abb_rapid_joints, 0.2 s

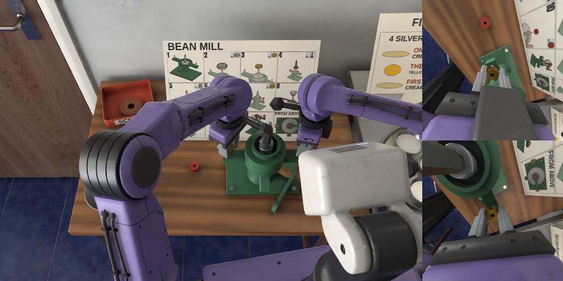R joints 92 45 100 115 -40 -125 -131, 432 -128 149, -1 0 -100, 91 -42 -1, 27. L joints 148 5 36 101 -8 -68 107, 465 59 149, 0 0 -100, 70 -72 0, 26. Torso joints 627. Base. Camera -34 160 979, 54 -6 -84, -16 -99 -3
T_ROB_R: MoveAbsJ [92.3,44.6,100.1,114.6,-39.6,-124.6,-130.8], vmax, fine, tool0;
T_ROB_R: g_MoveTo 26.6;
T_ROB_L: MoveAbsJ [148.0,5.1,35.6,100.9,-7.6,-67.5,106.7], vmax, fine, tool0;
T_ROB_L: g_MoveTo 26.3;
Set_torso [627.0];
Set_base [0.0,0.0,0.0];

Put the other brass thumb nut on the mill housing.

T_ROB_R: MoveAbsJ [91.5,44.7,100.0,114.8,-40.6,-124.1,-131.1], vmax, fine, tool0;
T_ROB_R: g_MoveTo 0.1;
T_ROB_L: MoveAbsJ [147.6,5.0,35.3,101.2,-8.1,-66.7,106.5], vmax, fine, tool0;
T_ROB_L: g_MoveTo 0.0;
Set_base [-0.1,0.0,0.0];
